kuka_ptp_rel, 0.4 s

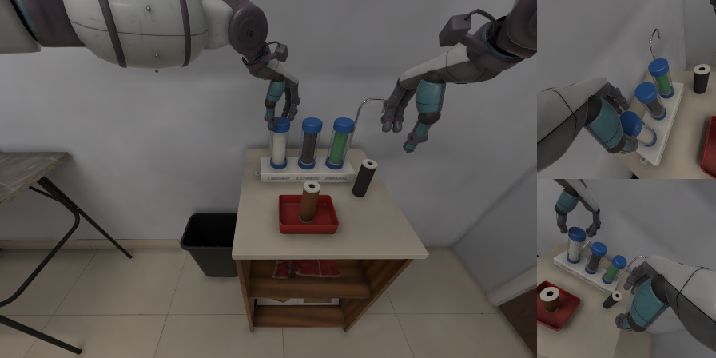R joints -11 107 66 129 79 -76 60, 633 -307 255, 0 0 -100, 100 -6 0, 59, tips 21 18 153, 30 97 154, 6 97 155. L joints 147 26 -105 91 94 -51 26, 825 -77 207, -2 0 -100, -74 67 1, 65, tips 21 -15 153, 30 -101 155, 5 -100 155. Torso joints 284. Base. Camera 262 -5 462, 76 -5 -65, -6 -100 0

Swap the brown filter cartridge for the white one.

R: PTP_REL {A1 0.09, A2 0.04, A3 0.05, A4 -0.12, A5 0.12, A6 -0.04, A7 -0.10}
R: GRIP(59.2)
L: PTP_REL {A1 -1.80, A2 -3.74, A3 4.22, A4 2.70, A5 -18.45, A6 -20.62, A7 42.16}
L: GRIP(65.6)
SET_torso({t1 -1.3})
